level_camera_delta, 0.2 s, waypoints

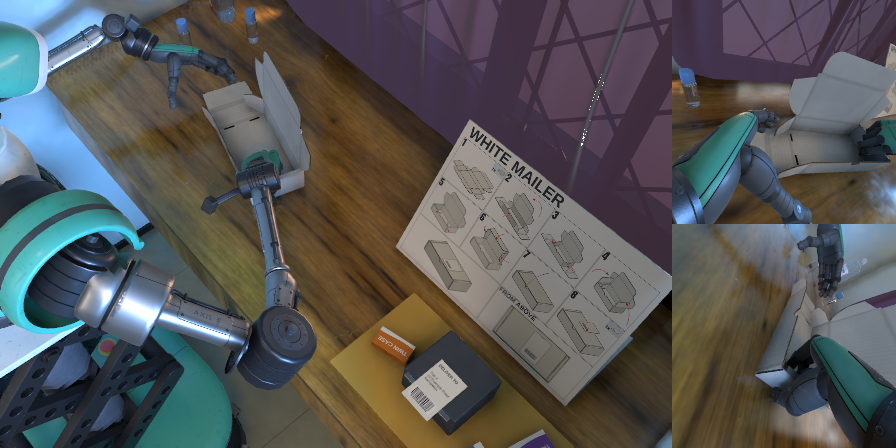R -139 1169 849, 25 96 13, -37 -3 93, 6, tips 15 30 124, 17 52 122, 6 50 68, -10 43 55, -22 42 50. L -282 1108 1061, 43 60 -67, -84 -1 -55, 96, tips 15 24 117, 21 -119 117, 4 -118 118, -14 -118 115, -29 -115 94. Base. Camera 1185, 0 84 55, 100 0 0

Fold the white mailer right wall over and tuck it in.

R501510498500501502494t501509497i500498499m500498501r500499502l500500500 L528502512499509500500t500507495i500496497m500494496r501494496l500496496 B500500500
